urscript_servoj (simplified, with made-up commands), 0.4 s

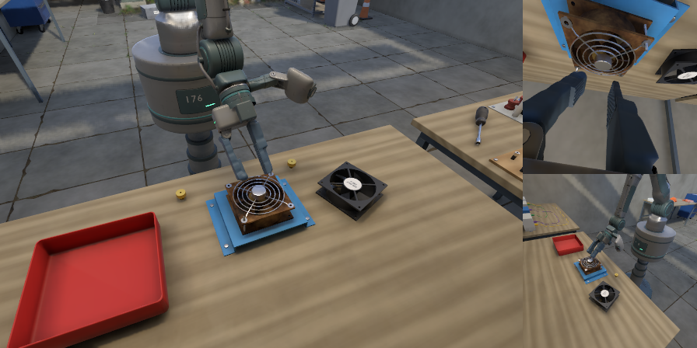R joints -1 40 124 -9 -30 14, 648 25 126, 72 8 -69, 1 99 13, 38. Torso joints 254. Camera 1027 -148 503, -67 30 -68, 40 92 1
servoj([-0.0094, 0.6955, 2.1563, -0.1543, -0.5298, 0.2360])
rq_move(148)
set_torso([0.254])

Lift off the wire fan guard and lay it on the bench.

servoj([-0.0099, 0.7074, 2.1531, -0.1815, -0.5587, 0.2512])
